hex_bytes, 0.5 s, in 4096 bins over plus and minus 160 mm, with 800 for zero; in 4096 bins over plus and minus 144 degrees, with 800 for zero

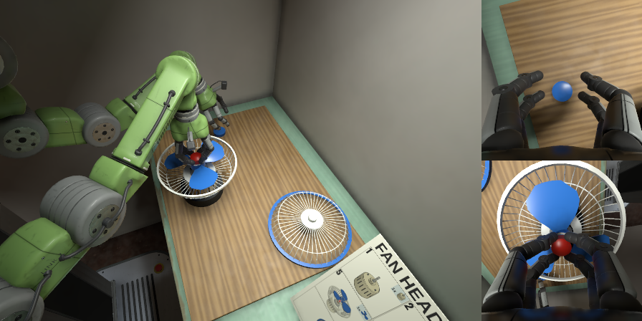R -131 545 476, 0 100 0, -98 0 -22, 9, tips 19 -13 146, 18 12 146, -18 11 146, -18 -12 146. L -76 641 749, 44 90 3, 8 0 -100, 57, tips 19 37 147, 18 -37 147, -18 -37 147, -18 37 146. Base. Camera 1505, -1 76 64, 100 1 0

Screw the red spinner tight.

7FC8008047FF800B1EFFF8008008008008008008008008008008008008008008008008008008BA800800800800800800800800800800800800800800800
